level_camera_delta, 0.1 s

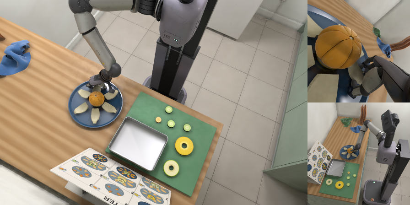R -202 1009 537, 0 100 0, -100 0 5, 23, tips 13 14 90, 14 63 91, 5 37 61, -8 34 54. Base. Camera 1016, 9 90 42, 100 -10 0

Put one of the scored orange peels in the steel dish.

R500476500500500500485t500503499i500496499m500500498r500500498 B500500500
